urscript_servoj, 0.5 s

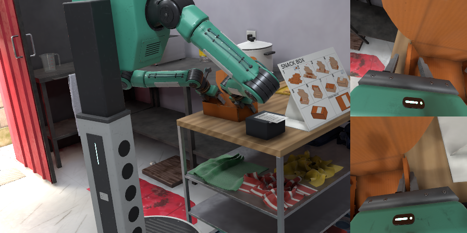R joints 4 51 -44 116 -2 -62 71, 494 -318 32, 65 -12 -75, -18 -98 0, 9. L joints 34 7 -79 91 -7 -74 72, 534 -114 42, 68 -14 -72, -20 -98 1, 55. Torso joints 767. Base. Camera -1125 -1146 629, 74 59 -32, 59 -80 -10
servoj([0.0762, 0.8911, -0.7713, 2.0200, -0.0279, -1.0877, 1.2477]) # right
rq_move(235) # right
servoj([0.5950, 0.1141, -1.3703, 1.5853, -0.1136, -1.2996, 1.2479]) # left
rq_move(128) # left
set_torso([0.767])
set_base([0.000, 0.000, 0.0000])

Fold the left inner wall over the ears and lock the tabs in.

servoj([0.0727, 0.8871, -0.7711, 2.0163, -0.0459, -1.0880, 1.2544]) # right
rq_move(244) # right
servoj([0.5961, 0.1153, -1.3681, 1.5849, -0.1093, -1.2978, 1.2452]) # left
rq_move(254) # left
